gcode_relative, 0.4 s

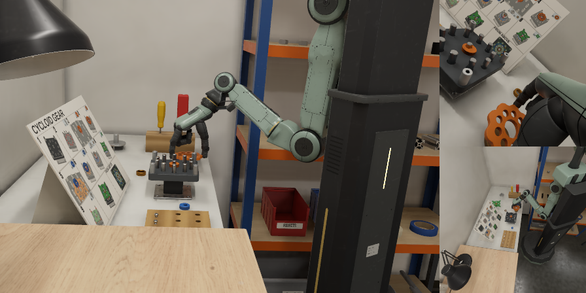R 388 266 75, 1 0 -100, 25 97 0, 62, tips 20 0 149, 20 110 150, 8 52 81, -13 49 72. Base. Camera -864 949 487, 81 -52 -26, -52 -85 7

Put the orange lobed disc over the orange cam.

G91 G1 X-34.3 Y29.5 Z58.3 A0.1 B0.0 C-4.6 S47.1
M100 (index) 0.3 -1.0 0.2
M100 (middle) 0.0 1.1 -4.3
M100 (ring) 0.0 1.2 -3.2
